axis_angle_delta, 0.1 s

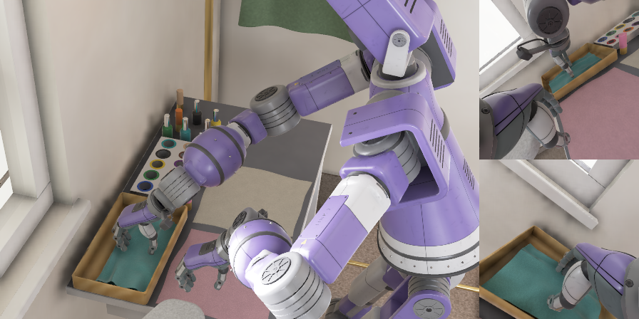R 546 141 38, -3 0 -100, 100 0 -3, 48, tips 15 14 124, 21 76 125, 4 78 125, -12 79 122. L 358 228 75, -2 0 -100, -100 0 2, 42, tips 15 -19 124, 21 -75 125, 4 -76 125, -12 -76 122. Base. Camera 66 1254 1281, 17 -76 -63, -97 -25 4

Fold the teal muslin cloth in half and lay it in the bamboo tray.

right position: 0.0 -0.3 1.3; rotation: -0.04 1.00 0.00 1.8; gripper: 4.4; thumb: 0.0 0.3 0.0; index: 0.0 -0.1 0.0; middle: 0.0 -0.2 0.0; ring: 0.0 -0.3 0.0
left position: 2.1 -0.1 0.7; rotation: -0.04 1.00 0.00 1.8; gripper: 4.1; thumb: 0.0 0.0 0.0; index: 0.0 0.0 -0.1; middle: 0.0 0.1 -0.1; ring: 0.0 0.0 0.0
base: 0.0 0.0 0.0
